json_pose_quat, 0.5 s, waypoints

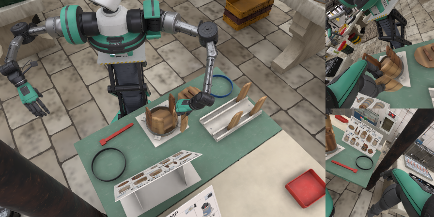R 372 -369 300, -7 15 -99, 91 42 0, 96, tips 15 -12 123, 21 106 124, 4 106 125, -13 107 122, -28 104 102. L 434 333 223, 3 3 -100, 49 87 4, 9, tips 15 -32 124, 24 -55 126, 6 -57 125, -10 -42 56, -22 -42 51. Base. Camera 1087 218 1287, -54 0 -84, 6 100 -3
{"right": {"position": [0.372, -0.369, 0.300], "rotation": [0.070, -0.535, -0.841, -0.047], "gripper": 0.096, "thumb": [0.015, -0.012, 0.123], "index": [0.021, 0.106, 0.124], "middle": [0.004, 0.106, 0.125], "ring": [-0.013, 0.107, 0.122], "little": [-0.028, 0.104, 0.102]}, "left": {"position": [0.434, 0.333, 0.223], "rotation": [0.009, 0.255, 0.967, 0.020], "gripper": 0.009, "thumb": [0.015, -0.032, 0.124], "index": [0.024, -0.055, 0.126], "middle": [0.006, -0.057, 0.125], "ring": [-0.010, -0.042, 0.056], "little": [-0.022, -0.042, 0.051]}, "base": [0.000, 0.000, 0.000]}

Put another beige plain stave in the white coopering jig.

{"right": {"position": [0.371, -0.369, 0.300]}, "left": {"position": [0.443, 0.269, 0.202], "rotation": [0.016, 0.480, 0.877, 0.018], "gripper": 0.000, "thumb": [0.017, -0.045, 0.120], "index": [0.022, -0.046, 0.122], "middle": [0.006, -0.052, 0.123], "ring": [-0.011, -0.042, 0.056], "little": [-0.021, -0.041, 0.052]}}
